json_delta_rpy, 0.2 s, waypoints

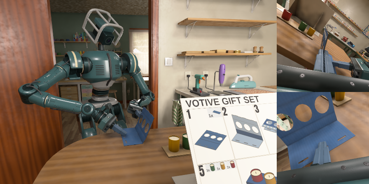R 508 -122 16, 59 58 -56, 71 -71 1, 0. L 465 13 68, 91 -42 0, -38 -84 38, 1. Base. Camera 1169 -511 362, -79 58 -18, 59 81 -1

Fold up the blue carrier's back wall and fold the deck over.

{"right": {"position": {"x": -1.2, "y": -0.8, "z": -7.4}, "rotation": {"roll": -0.7, "pitch": 1.4, "yaw": 0.4}}, "left": {"position": {"x": -7.9, "y": -21.1, "z": 4.3}, "rotation": {"roll": 15.4, "pitch": -6.9, "yaw": -1.2}, "grip": 0.00}, "base": {"forward": 0.2, "left": -0.2, "turn_left": 0.0}}
